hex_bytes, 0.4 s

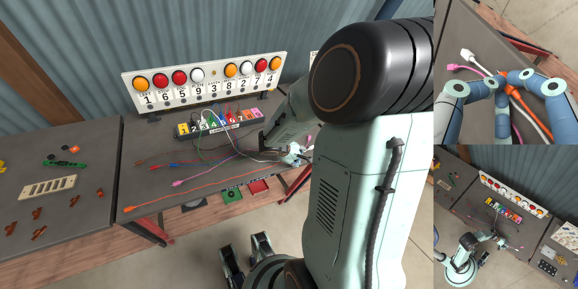R 355 551 398, 71 66 24, -63 75 -21, 5, tips 0 -8 144, 12 3 145, -12 2 145. Base. Head -18 50. Camera 567, 0 76 65, 100 0 0

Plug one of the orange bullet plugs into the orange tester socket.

7616806467B08F08E1FBF8007F080A80C80A8107F280E80E800800800800800
